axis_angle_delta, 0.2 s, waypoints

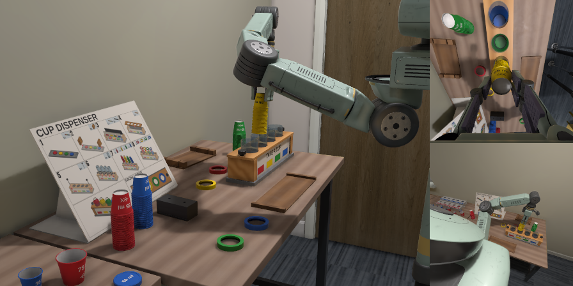R 645 -224 259, 1 10 -99, -100 9 0, 40. Base. Camera 125 1189 507, 42 -87 -26, -90 -44 -1

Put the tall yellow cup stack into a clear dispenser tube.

position: 0.0 -0.3 -0.8; rotation: 0.57 -0.17 0.81 0.7; gripper: 3.9
base: 0.0 0.0 0.0
